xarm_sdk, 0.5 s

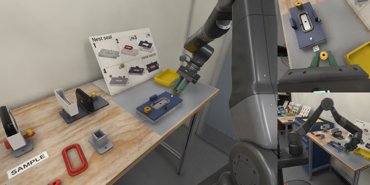R 538 -194 27, 3 56 -83, 100 -6 0, 27. Base. Camera 42 321 440, 73 -43 -53, -49 -87 2
arm.set_servo_cartesian([538.3, -193.8, 27.5, 179.9, -34.2, 86.7])
arm.set_gripper_position(207)
base.move(0.0, 0.0, 0.0)

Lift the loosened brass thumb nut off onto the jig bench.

arm.set_servo_cartesian([536.0, -209.2, 33.4, 180.2, -12.4, 91.2])
arm.set_gripper_position(163)
base.move(0.1, 0.0, 0.0)
